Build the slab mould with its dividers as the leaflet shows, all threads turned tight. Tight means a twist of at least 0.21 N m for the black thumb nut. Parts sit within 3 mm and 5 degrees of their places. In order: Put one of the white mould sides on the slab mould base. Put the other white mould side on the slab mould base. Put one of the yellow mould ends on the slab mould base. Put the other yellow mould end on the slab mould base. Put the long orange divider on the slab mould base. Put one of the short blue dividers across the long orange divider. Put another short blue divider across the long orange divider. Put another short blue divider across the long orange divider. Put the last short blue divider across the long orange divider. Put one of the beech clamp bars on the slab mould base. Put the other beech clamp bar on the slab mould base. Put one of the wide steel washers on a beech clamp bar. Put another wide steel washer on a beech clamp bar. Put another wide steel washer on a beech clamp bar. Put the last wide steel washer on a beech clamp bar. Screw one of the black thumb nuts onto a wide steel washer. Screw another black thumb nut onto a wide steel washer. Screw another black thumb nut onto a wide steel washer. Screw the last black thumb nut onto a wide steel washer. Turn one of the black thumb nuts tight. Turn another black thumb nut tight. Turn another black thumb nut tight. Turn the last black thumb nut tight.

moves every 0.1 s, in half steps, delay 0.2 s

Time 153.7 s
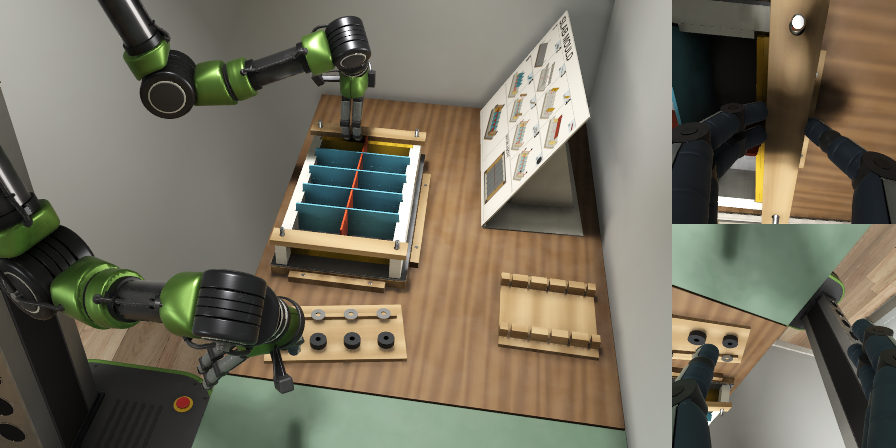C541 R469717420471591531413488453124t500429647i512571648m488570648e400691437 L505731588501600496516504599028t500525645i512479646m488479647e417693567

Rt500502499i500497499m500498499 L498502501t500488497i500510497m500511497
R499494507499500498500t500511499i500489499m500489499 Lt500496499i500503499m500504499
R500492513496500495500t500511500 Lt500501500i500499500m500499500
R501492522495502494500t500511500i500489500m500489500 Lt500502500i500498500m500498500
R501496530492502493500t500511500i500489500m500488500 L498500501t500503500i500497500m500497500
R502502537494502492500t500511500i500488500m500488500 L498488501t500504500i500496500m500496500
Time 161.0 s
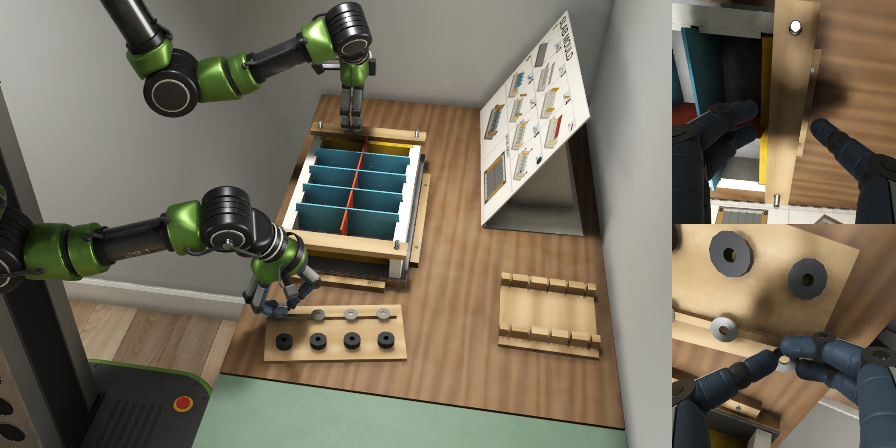C541 R476742470503600501409504458007t500487630i512506629m488516632e373698455 L505724588501600496516504599044t500532645i512470646m488470647e419692567

R492418616498442501500
R491426619498438501500
R491438614500440500500
R492462596501448502500
R492484574501456502500
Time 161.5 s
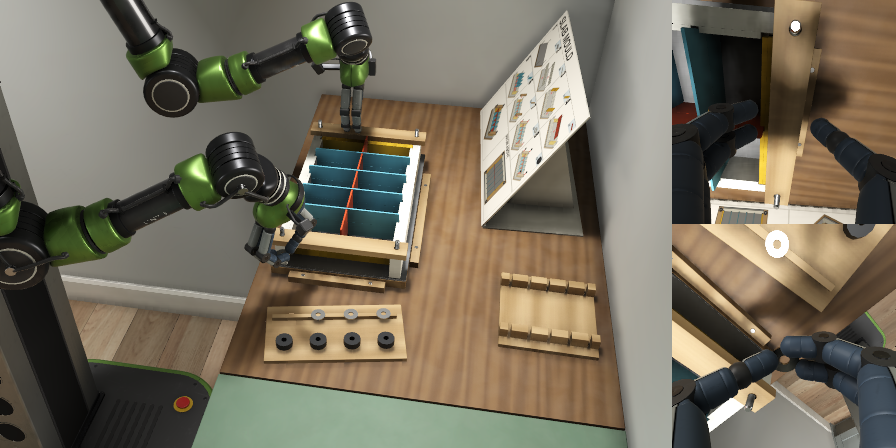C541 R475726492503600500432502427007t500487630i512506629m488516632e383697459 L505724588501600496516504599044t500532645i512470646m488470647e419692567

R494496545501472502500
R497500521
hold
R498500501
hold
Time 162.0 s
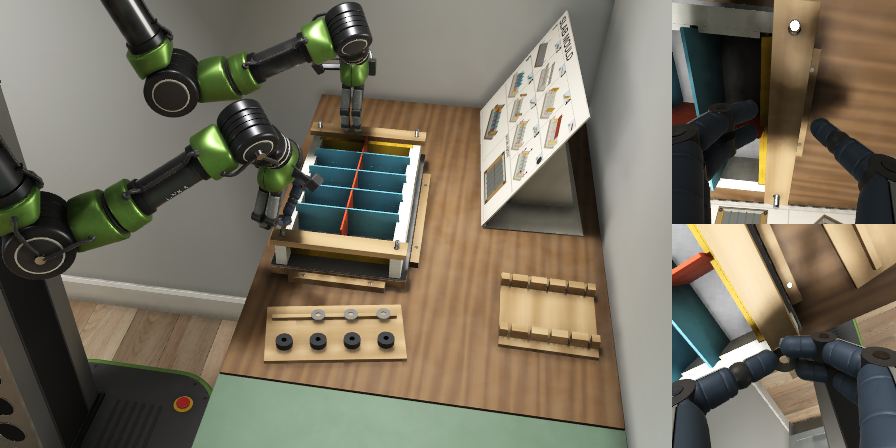C541 R475723504502600501451501413007t500487630i512506629m488516632e388696461 L505724588501600496516504599044t500532645i512470646m488470647e419692567

hold
R497506499502500499500
R497516499
R497522499
R497524499502500499500
R497520499t500502499m500494497
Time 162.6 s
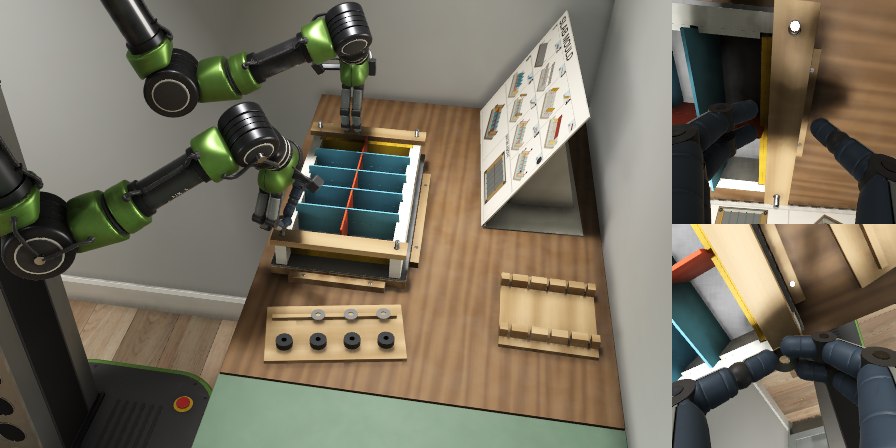C541 R475724504502600502451502413007t500487630i512506629m488516632e387696461 L505724588501600496516504599044t500532645i512470646m488470647e419692567

R497516499
R497510499
R499510498
R499512498
R499516498
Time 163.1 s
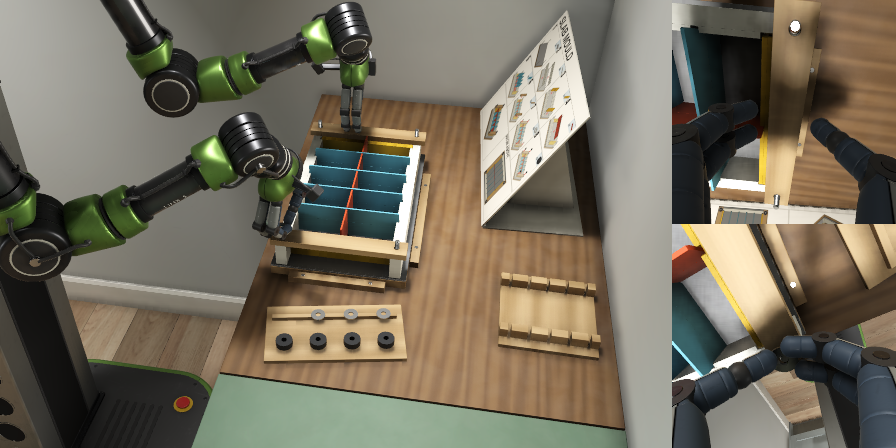C541 R475728504502600502451503413007t500486630i512506629m488515631e386696460 L505724588501600496516504599044t500532645i512470646m488470647e419692567

R497518499
R497516499
R497512499
hold
hold
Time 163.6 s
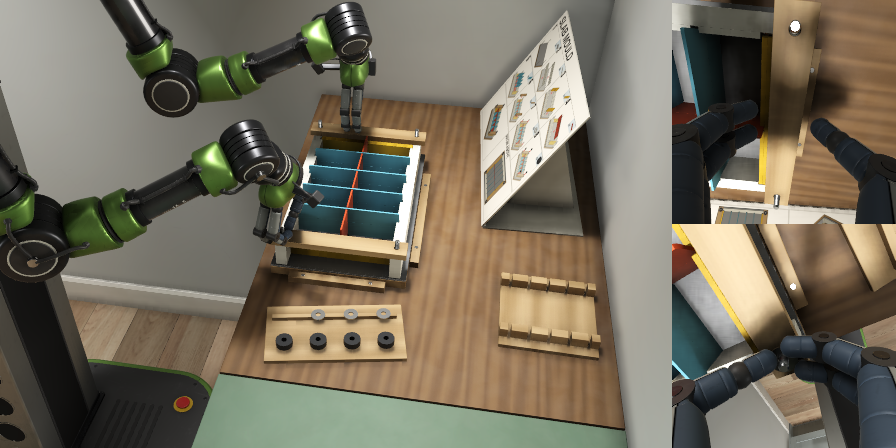C541 R475731504502600502451503413007t500486630i512506629m488515631e385696460 L505724588501600496516504599044t500532645i512470646m488470647e419692567

hold
Lt500502501i500498501m500498501
Lt500512503i500487503m500487503
Lt500527503i500472503m500474503
Lt500536501i500466501m500462500
Lt500533497i500468497m500471497
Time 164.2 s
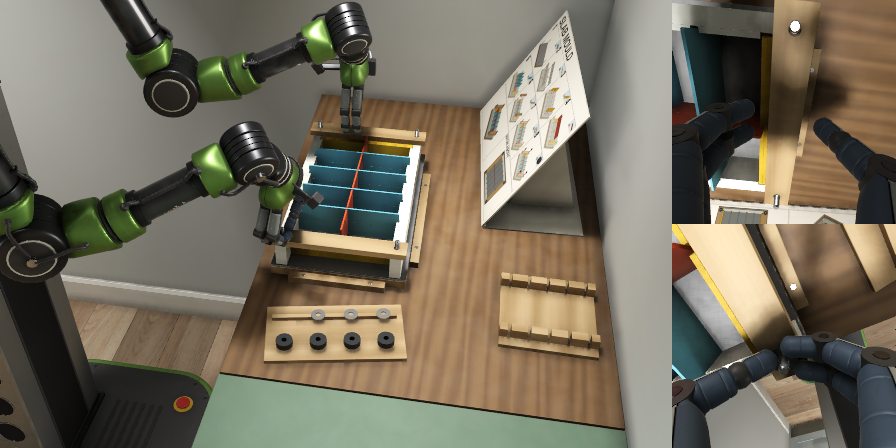C541 R475732504502600502451503413007t500486630i512506629m488515631e385696460 L505724588501600496516504599066t500542648i512459649m488459650e419692567

Li500479496m500479496
hold
hold
hold
Rt500502499m500497499 L496492486502510499500t500492500i500509500m500508500
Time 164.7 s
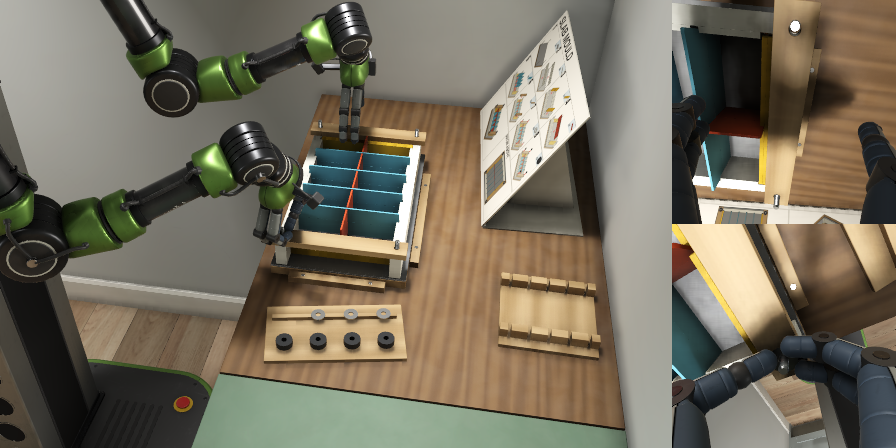C541 R475732504502600502451503413007t500486630i512506629m488515631e385696460 L505724588501600496516504599126t500575646i512427646m488427647e419692567

Rt500500501m500499500 L495486474502518499500t500488500i500513500m500512500
Rt500498500i500502500m500502500 L492482455502528499500t500488500i500512500m500511500
R497496499t500497500i500503500m500503500 L490482441502532499500t500489500i500511500m500510500
R497480499t500495500i500505500m500505500 L487486424502536499500t500489500i500512500m500511500
R501456497t500494500i500510501 L486488412502538499500t500489500i500512500m500511500
R509430491502502495500t500496500i500509501m500501500 L487490405500540500500t500489500i500512500m500511500
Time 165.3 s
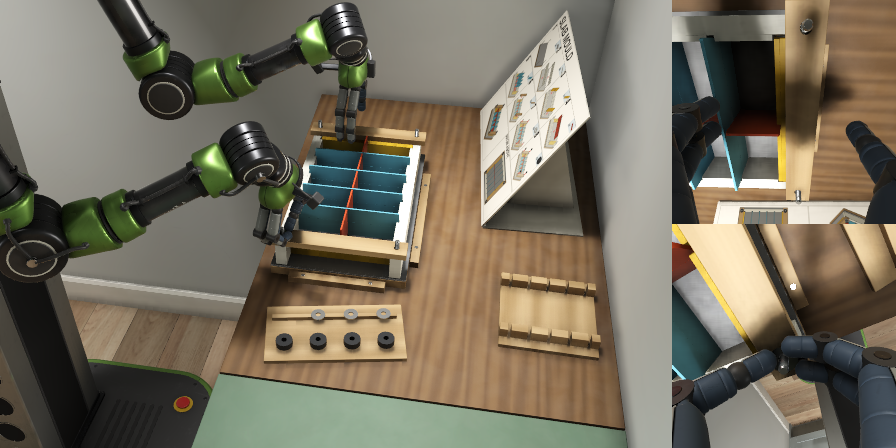C541 R475732504502600502451503413010t500485630i512508629m488516631e385696460 L505722583501600496528503596105t500562646i512440647m488439647e417693565

R523410483504506489500t500498500i500507501m500500499 L485492401500542500500t500489498i500512495m500511498
R543392469506510484500m500499499 L484496399500542500500t500489494i500512491m500511494
R561380456506512480500 L483498398502542499500t500488489i500513485m500512489
R574374446505514478500t500501500i500501500 L485498397502540499500t500487486i500511488m500513486
R582372440504516476500 L483500398502540499500t500489489i500511492m500511489
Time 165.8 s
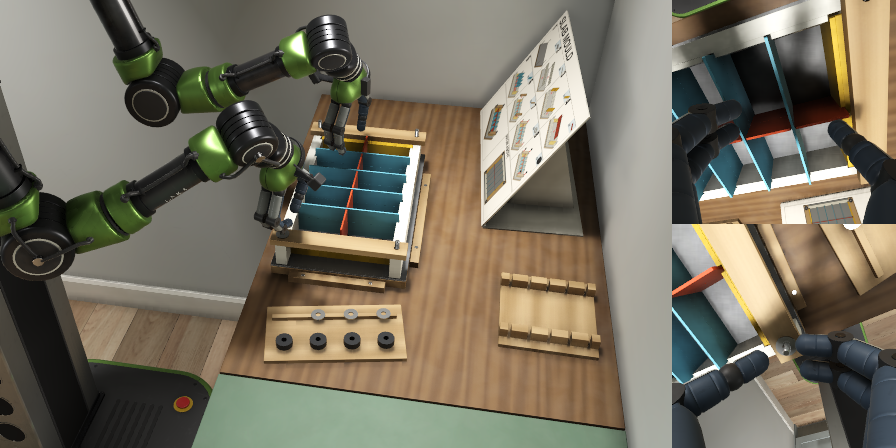C541 R478719502506600504449507414021t500480630i512517631m488519631e388696461 L502721565500600497553502585069t500545644i512460643m488457645e412694561

R586372438504516476500 L483500398500540500500t500489493i500510497m500510493
R590372436504516476500 L483502398500540500500t500490497i500511499m500509497
R590374436503516474500 L485502397499540498500t500494499i500505500m500506499
R591376436503516474500 L483504398501540497500t500495500i500505500m500505500
R588384437503516474500 L483506398501540497500t500495500i500503500m500505500
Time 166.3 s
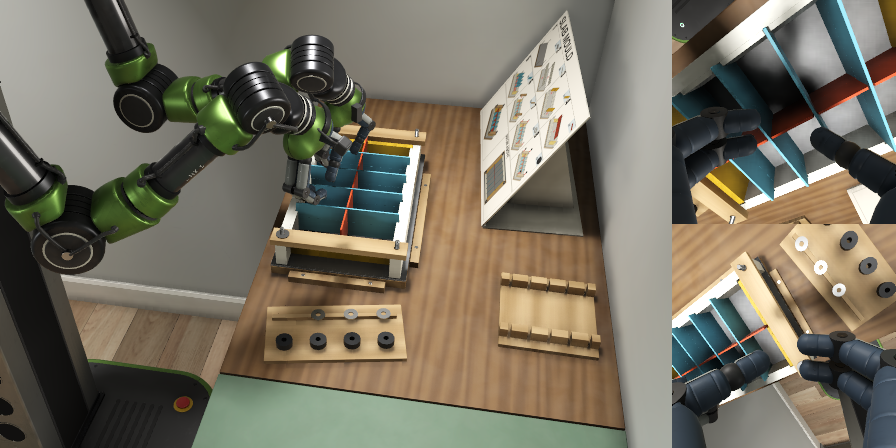C541 R497691489524597506442519421021t500481630i512518631m488519631e405691460 L499721542500600499577501564032t500526630i512478631m488475630e408695557

R585396441503516474500 L483508398502540499500m500505500
R575418448502516475500 L484508399500538500500t500497498i500502499m500502499
R561440456502514477500 L484510399500538500500t500499500i500501500m500502500
R539466471501510482500 L484512399499538498500t500499500
L484514399499540498500
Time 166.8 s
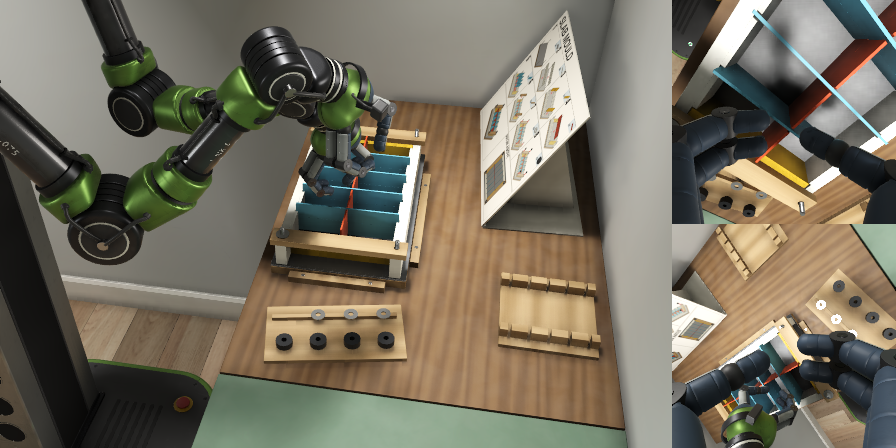C541 R514670477541591505438532428021t500481630i512518631m488519631e419684458 L497723522501600500591499541022t500520629i512481630m488481630e408695553

L484516399499540498500
L485516401499540498500
R498498501 L485520401499540498500
L485522401499540498500
L484528404499540498500
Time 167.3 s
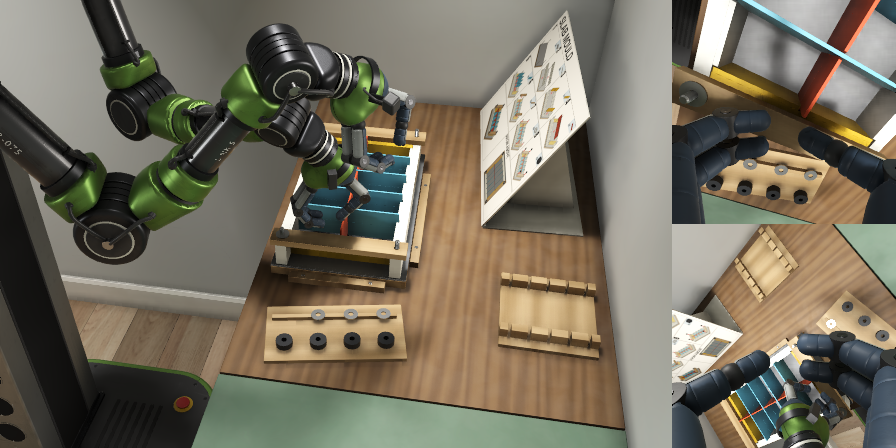C541 R518667474546588504438536430021t500481630i512518631m488519631e419684457 L494725503501600500598499518021t500519629i512482630m488481630e408694549

L485530406499540498500
L485536410499540498500
L486542418499538498500
L488546431499534498500
L490548445499528498500
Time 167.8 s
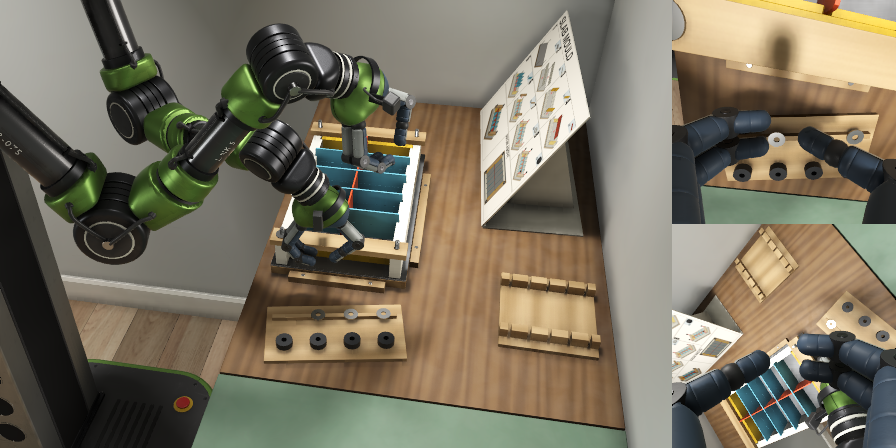C541 R519667474547588504438536430021t500481630i512518631m488519631e419684457 L492731484502600500599498490021t500519629i512482630m488482630e410692543

L491548462499524498500
L494544478499518498500
L497530488
L498516496
hold
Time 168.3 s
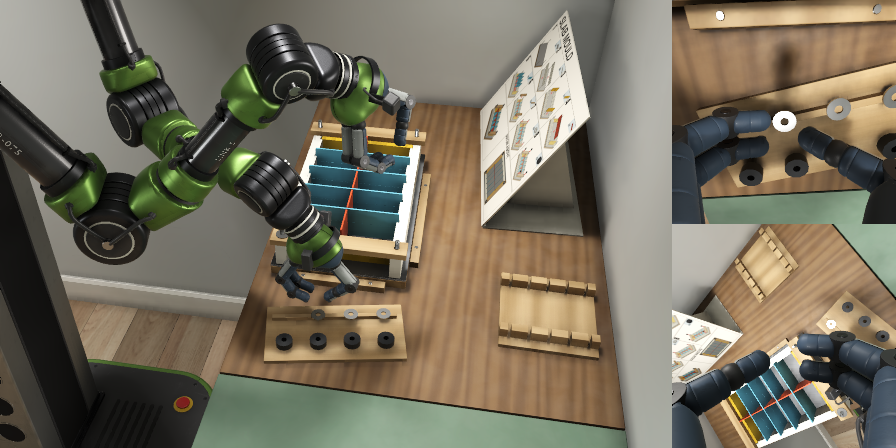C541 R519667474547588504438536430021t500481630i512518631m488519631e419684457 L490742473503600500595497469021t500519629i512482630m488482630e411691540

hold
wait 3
R497498503
hold
hold
L499510503
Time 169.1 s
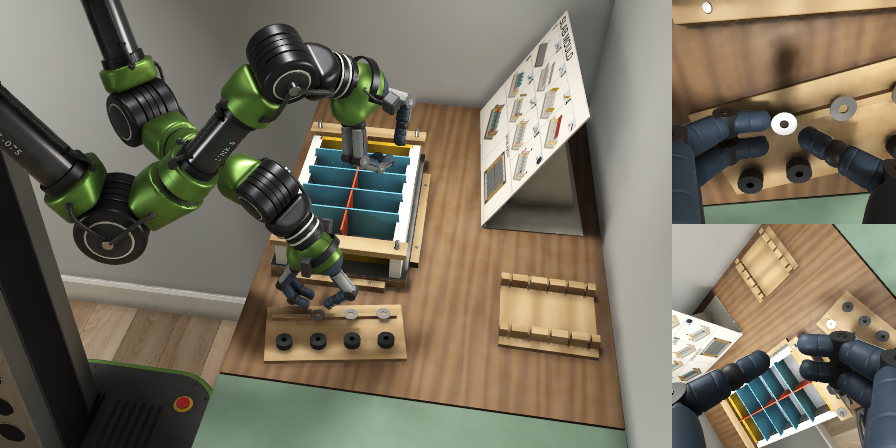C541 R519667474546588504438536430021t500481630i512518631m488519631e419684457 L490743472503600499595496468021t500519629i512482630m488482630e411691540

L499522503498500501500
L497530503
L498530501
hold
L498510501
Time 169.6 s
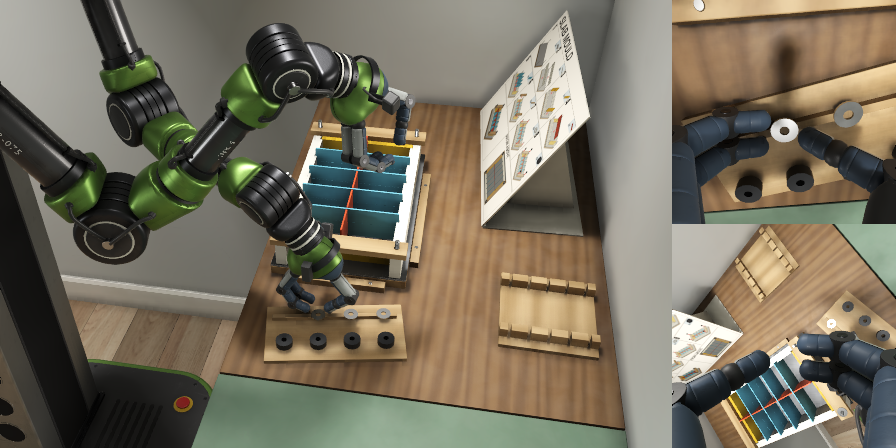C541 R518667475547588504438536430021t500481630i512518631m488519631e419684457 L490746473503600499595497468021t500519629i512482630m488482630e411691540

hold
Lt500501501
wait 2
Lt500496500i500505500m500505500
hold
Li500505500
Lt500496501i500505500m500505500
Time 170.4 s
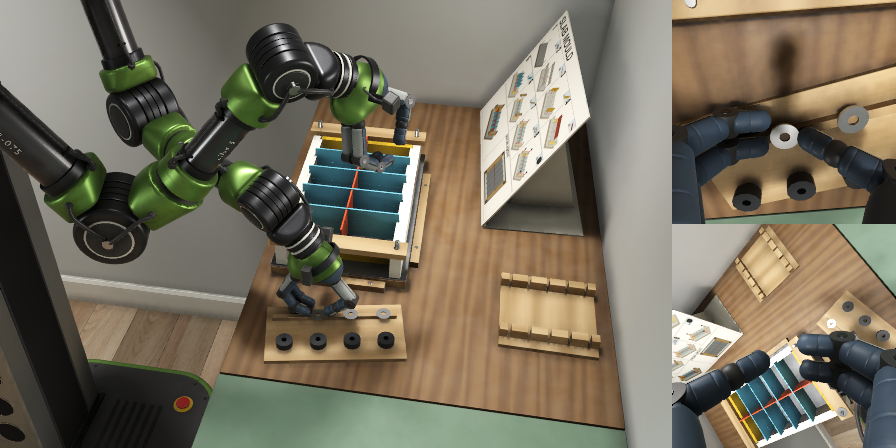C541 R518667475547588504438536430021t500481630i512518631m488519631e419684457 L490748472503600498595496468019t500519629i512482630m488482630e411691540

Lt500496501i500505500m500500501
Lt500501501i500505500
Li500505500
Li500505500m500500499
Lt500499500i500500499m500501500
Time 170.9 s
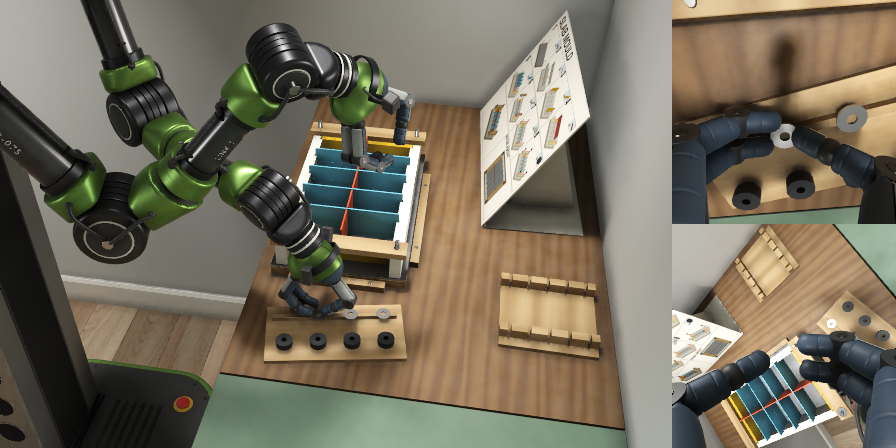C541 R518667475547588504438536430021t500481630i512518631m488519631e419684457 L490748472503600498595496468010t500514630i512490631m488485631e411691540

Lt500497499i500500499m500502499
Lt500496499i500500499m500503499
hold
L496500502
L496492502
L496484502
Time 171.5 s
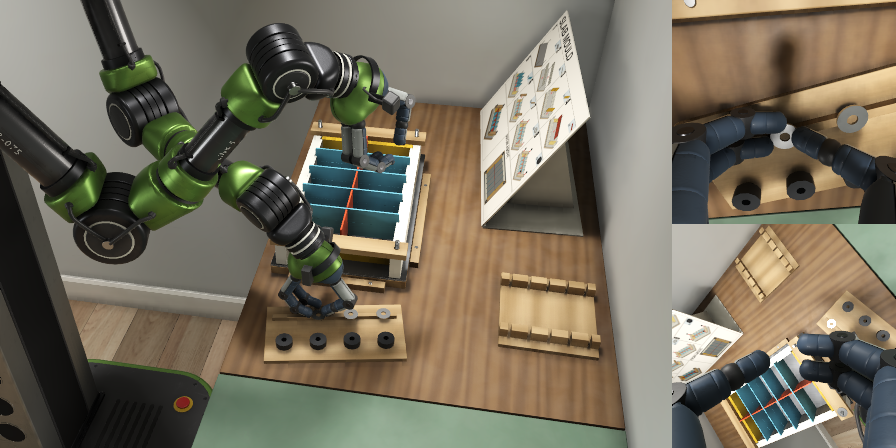C541 R518667475547588504438536430021t500481630i512518631m488519631e419684457 L490748472503600498595496468008t500514629i512493630m488485631e411691540

L498476501
L498478501i500501500m500505498
L498484501
hold
hold
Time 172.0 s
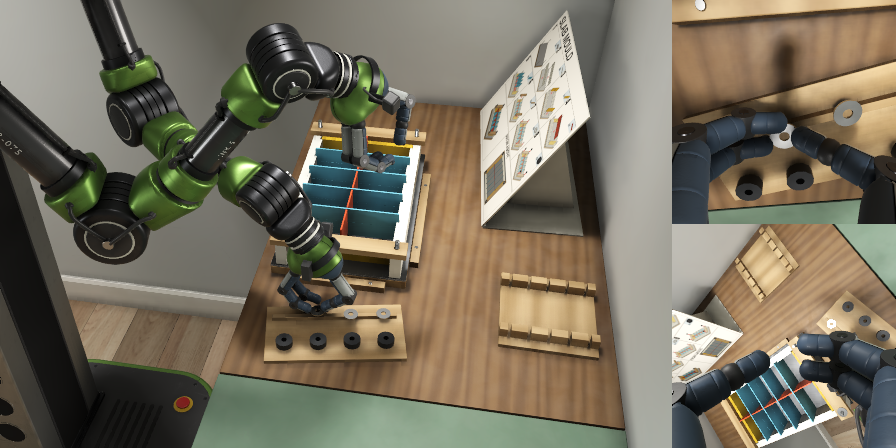C541 R518667475547588504438536430021t500481630i512518631m488519631e419684457 L490745472503600499595497468008t500514629i512494630m488485631e411691540

hold
L502474510500492500500
L507450521500482500500
L518426549499464498500
L530418579500450500500
L542422610500436500500
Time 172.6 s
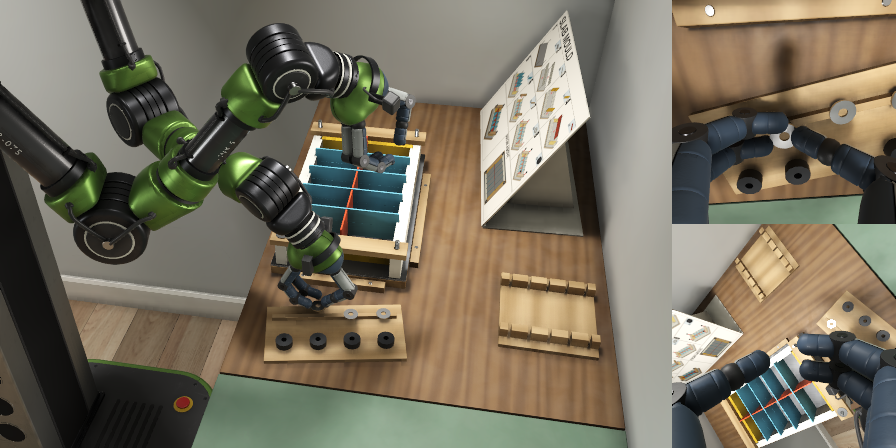C541 R519667475547588504438536430021t500481630i512518631m488519631e419684457 L491740474503600499596497473007t500514629i512494630m488485631e411691541

L552432632500428500500
L558444645500422500500
L562454652500422500500
L563462656503422501500
L564470658503422501500
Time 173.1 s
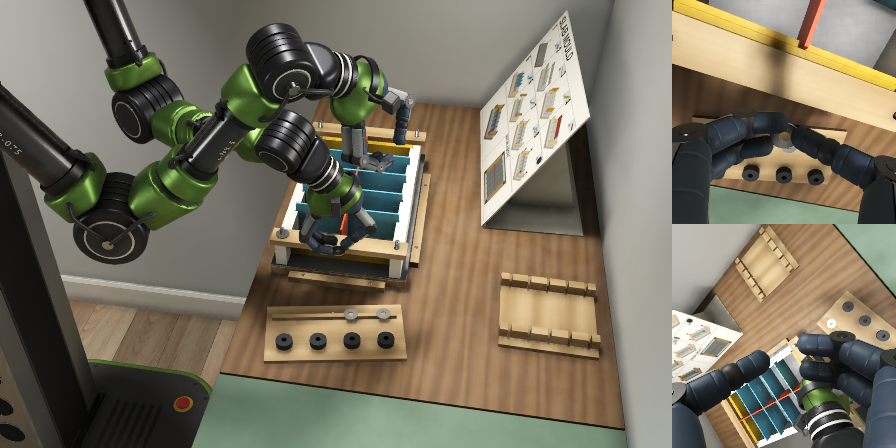C541 R518667475547588504438536430021t500481630i512518631m488519631e419684457 L499727494504600499599496513007t500514629i512494630m488485631e413692544

L564474658503422501500
L565480659502422499500
L565484659502422499500
L565488659502422499500
L563490660502422499500
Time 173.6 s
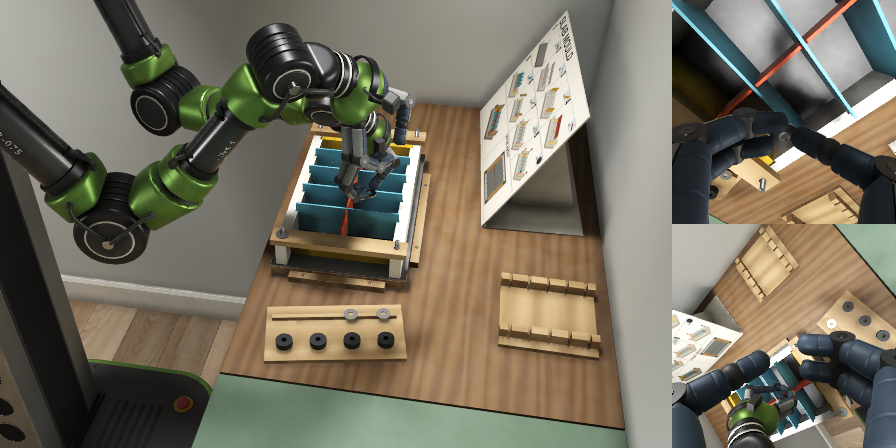C541 R519667475547588504438536430021t500481630i512518631m488519631e419684457 L514721528503600501575497566007t500514629i512494630m488485631e423689549

L563494660502420499500
L562498658500420500500
L563502654500420500500
L558506643502424499500
L550510627502430499500
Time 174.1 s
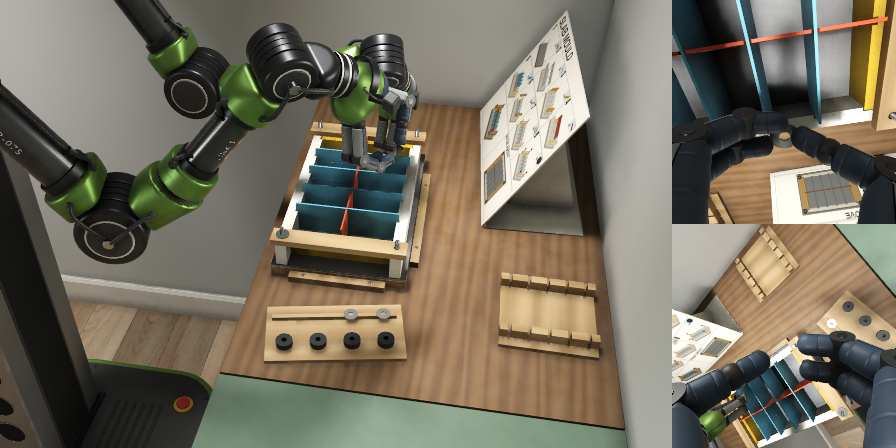C541 R519667475547588504438536430021t500481630i512518631m488519631e419684457 L526720557502600502534497594007t500514629i512494630m488485631e435684555

L537512598502440499500
L525514568502452499500
L511510537502470499500
L503506516
hold
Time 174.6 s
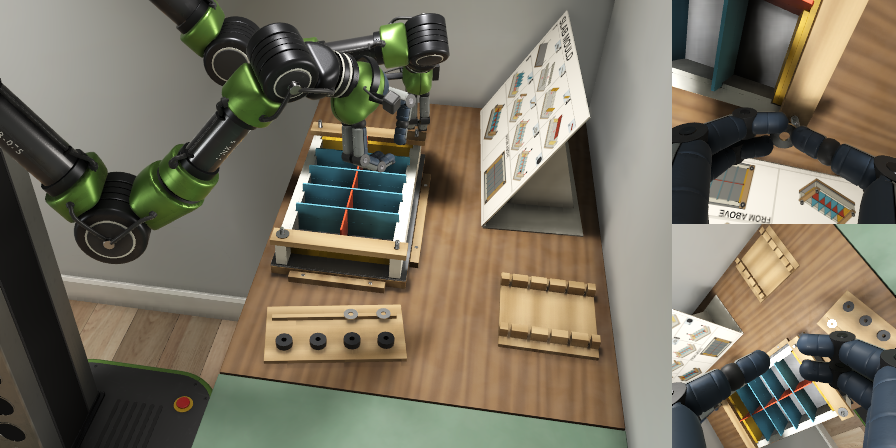C541 R519667475546588504438535430021t500481630i512518631m488519631e419684458 L535722581500600503488497599007t500514629i512494630m488485631e451673563

L498498501500498500500
hold
hold
L497498499
hold
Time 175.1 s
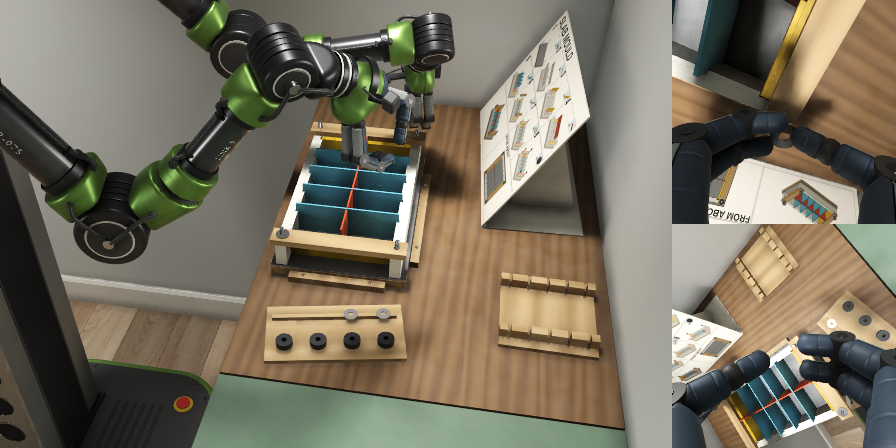C541 R518667475547588504438536430021t500481630i512518631m488519631e419684458 L536723583500600503481497598007t500514629i512494630m488485631e453671564

hold
L496498495
hold
hold
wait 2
L497506499
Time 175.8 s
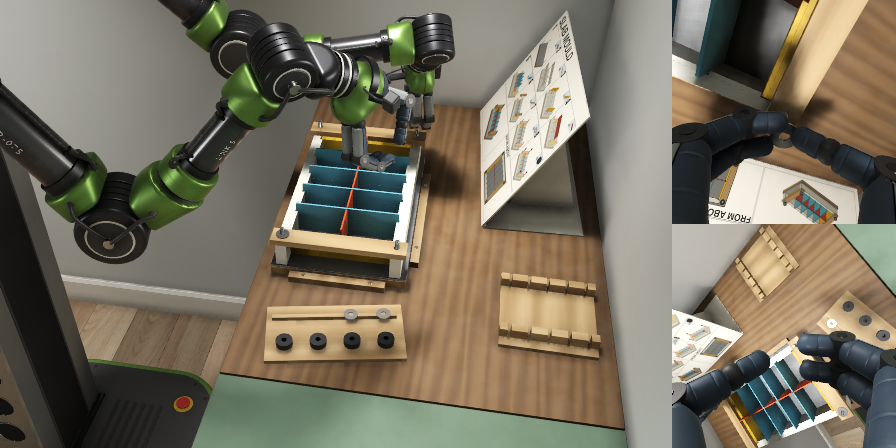C541 R519667475546588504438536430021t500481630i512518631m488519631e419684458 L536723583500600503481497598007t500514629i512494630m488485631e453671564

L497514499
L497520499
L498520501
L498518501500500500500
L498514501
L497510499
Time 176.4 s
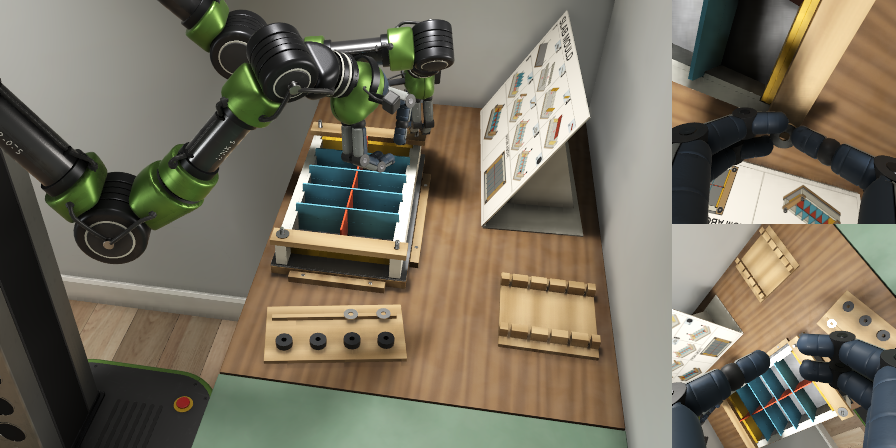C541 R519667475546588504438536430021t500481630i512518631m488519631e419684458 L536727583500600503481497598007t500514629i512494630m488485631e453671564

L497508499
L497510499
L497514499
L497516499
L497516499
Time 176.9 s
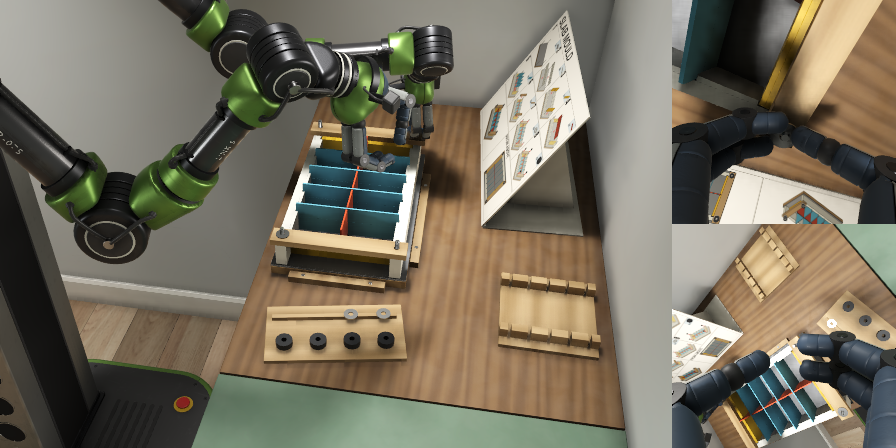C541 R519667475547588504438536430021t500481630i512518631m488519631e419684458 L536729583500600503481497598007t500514629i512494630m488485631e453671564

hold
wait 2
L497500499
hold
hold
R499484478500504500500 Lt500499500m500503499
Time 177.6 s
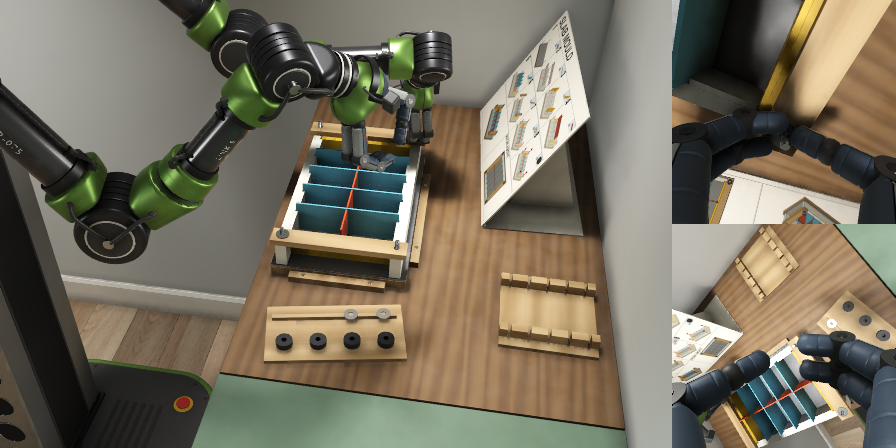C541 R518667475547588504438536430021t500481630i512518631m488519631e419684458 L536732583500600503481497598007t500514629i512494630m488485631e453671564

R499470456500508500500 Lt500500501m500501500
R501466420500516500500 Lt500502500i500498500m500498500
R502474395500520500500 L497496499t500503500i500497500m500497500
R503490382500522500500 L497478499t500505500i500495500m500495500
R502504380500522500500 L496456495500502500500t500506500i500490500m500494500
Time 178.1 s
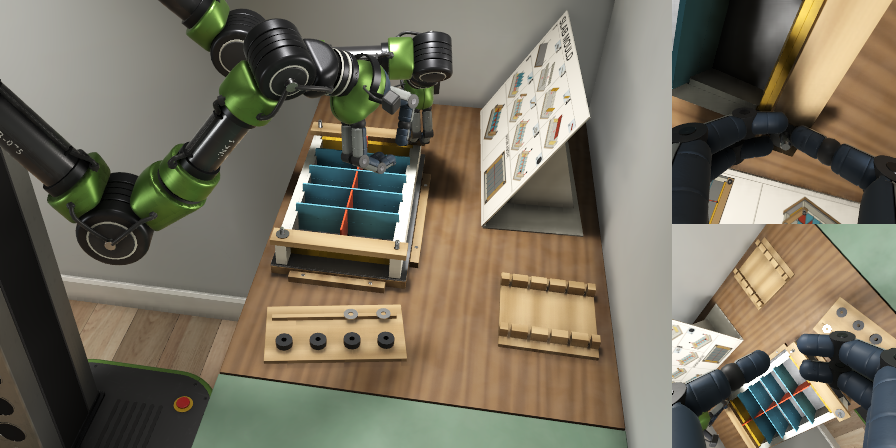C541 R519664467547588501434536434021t500481630i512518631m488519631e421683456 L536732583500600503481497598008t500515629i512494630m488485631e453671564

R499520399500518500500 L490442474500514500500t500503500i500490501m500497500
R499530421500516500500 L480444443500528500500m500500499
R498526453 L468458402500542500500
L459470369500550500500
L453484346501554502500m500501500
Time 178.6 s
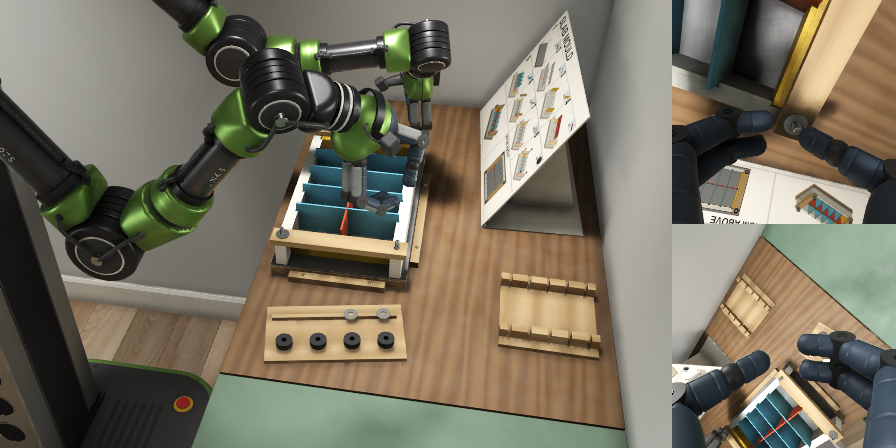C541 R520666447546589496426536443021t500481630i512518631m488519631e420683448 L535724578500600503490497599021t500520629i512483630m488480631e451673563

L450492336500554500500
L449498332500554500500
R498500501 L449500332500554500500
L449504332500552500500
L449508334498552501500
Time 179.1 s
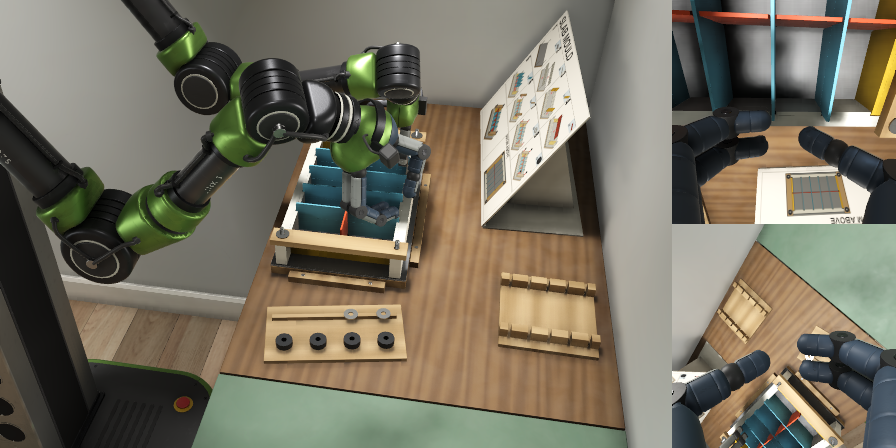C541 R520667445546589495425536444021t500481630i512518631m488519631e419684448 L525721544502600504530496595021t500520629i512482630m488481631e437682549

L449512334498552501500
L449516334498552501500
L449520334500552500500
L450526336500552500500
L450532336500554500500
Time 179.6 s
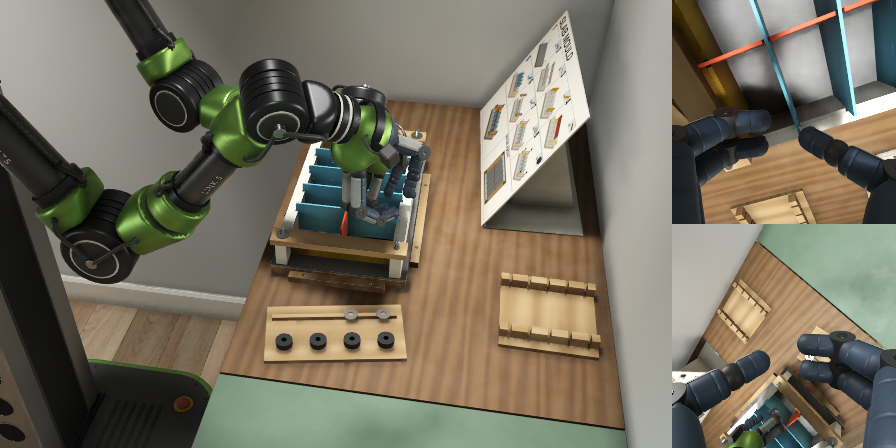C541 R520668445546589495425536444021t500481630i512518631m488519631e419684448 L516724510502600503562496579021t500520629i512482630m488481631e430683538

L450540340498554501500
L453552350498552501500
L458564367497548499500
L468572398497540499500
L477572431497532499500
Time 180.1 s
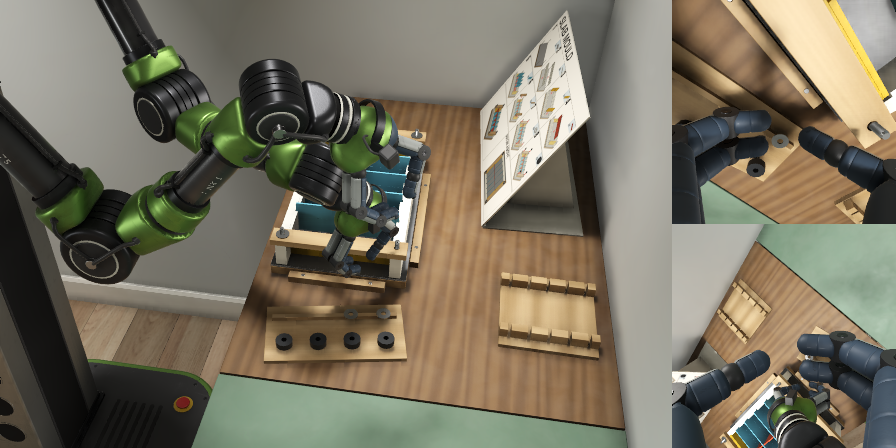C541 R520668445546589495425536444021t500481630i512518631m488519631e419684448 L507733479503600503586496552021t500520629i512482630m488481631e426681527

L486552465497520499500
hold
L497510497
hold
hold
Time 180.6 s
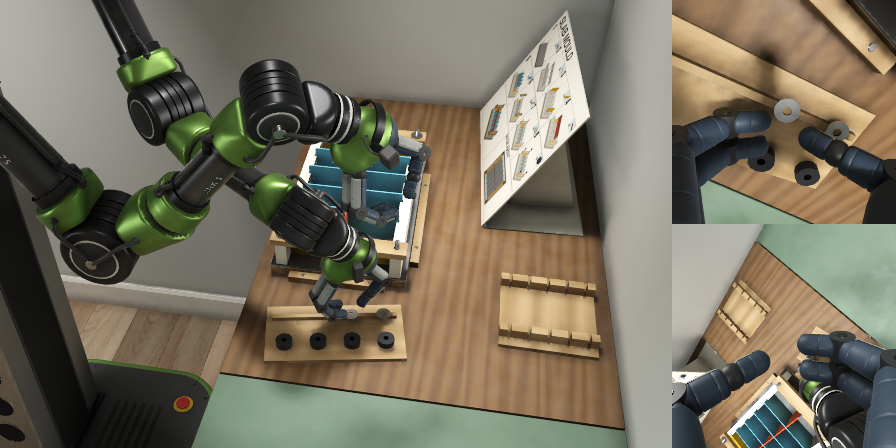C541 R520668445546589495425536444021t500481630i512518631m488519631e419684448 L504743469504600501592496539021t500520629i512482630m488481631e425680524

L499498503500500500500
L500506504
L501516506
L501526506
L500530504
L499524503
L497514503
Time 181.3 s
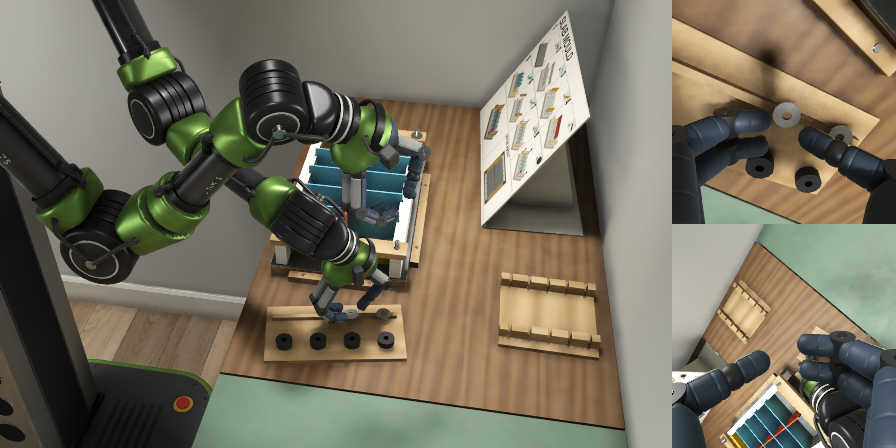C541 R520668445546589495425536444021t500481630i512518631m488519631e419684448 L504745470503600501592496539021t500520629i512482630m488481631e426679524

hold
hold
Lt500496500i500504500m500504500
Li500505500m500505500
Lt500496500m500505500
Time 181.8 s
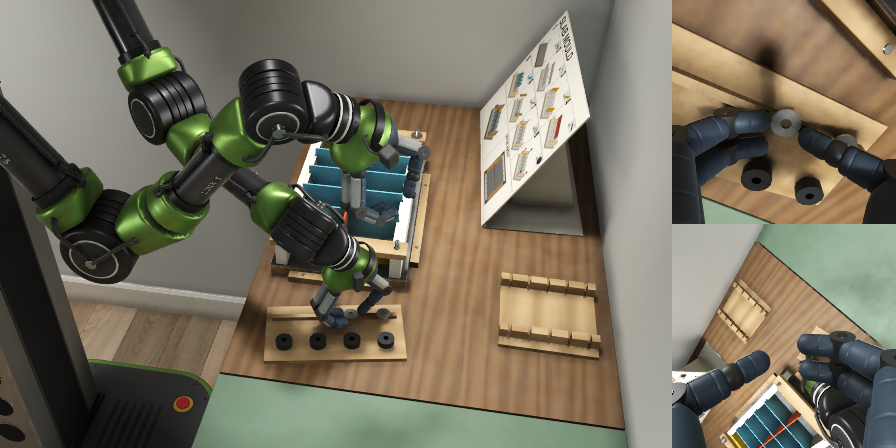C541 R520668445546589495425536444021t500481630i512518631m488519631e419684448 L504748470504600501592496539020t500519629i512482630m488482631e426679524

Lt500496501i500505501m500505500
L496502502t500496501i500505501m500505500
Lt500501500i500499500m500505500
Li500500499m500505500
Lm500505500
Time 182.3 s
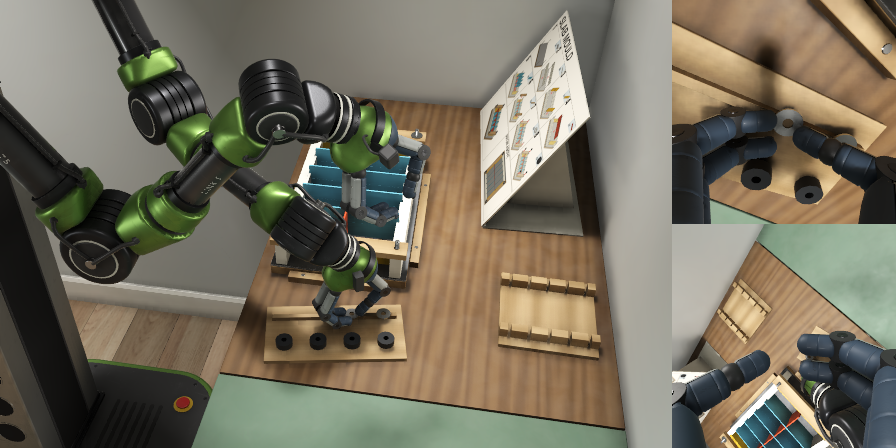C541 R520668445546589495425536444021t500481630i512518631m488519631e419684448 L504747470504600501592496539011t500515630i512486632m488488631e426679524

Lm500505500
Lt500499500i500501500m500500499
Lt500497499i500502499m500500498
hold
Li500503499
L496494502
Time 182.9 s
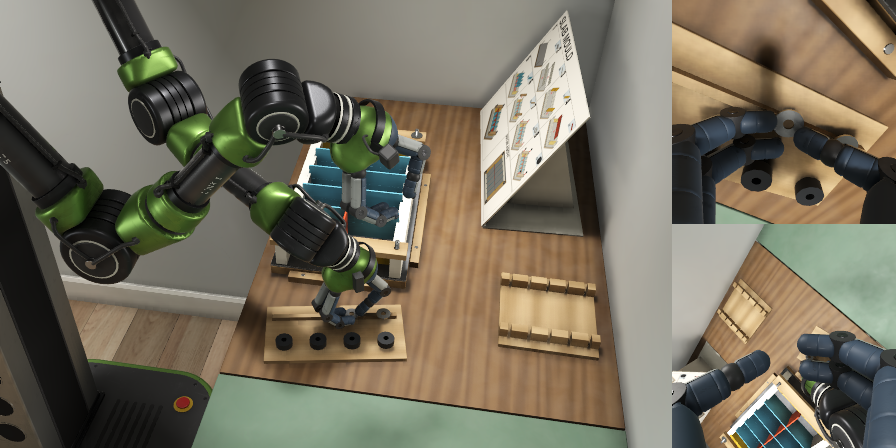C541 R520668445546589495425536444021t500481630i512518631m488519631e419684448 L504748470504600501592496539009t500516628i512486630m488493629e426679524

L496486502
L498478501
L499476503
L499480503
hold
hold
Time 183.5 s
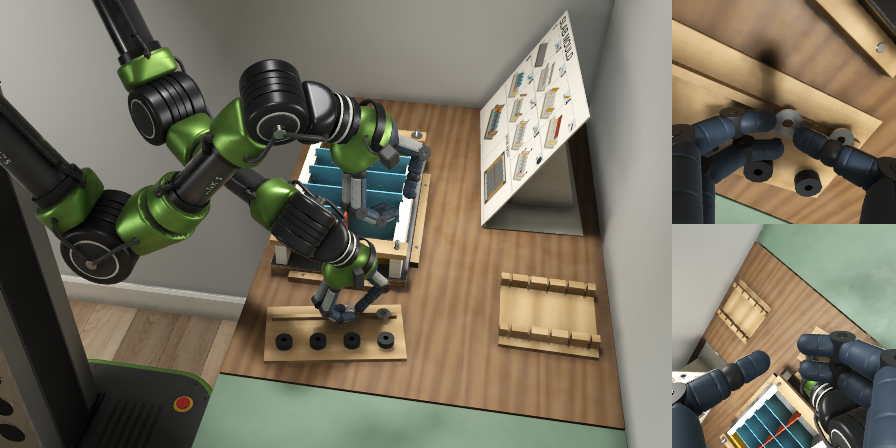C541 R520668445546589495425536444021t500481630i512518631m488519631e419684448 L504745470504600501592496539009t500515629i512486631m488493629e426679524

hold
hold
hold
hold
L498498505
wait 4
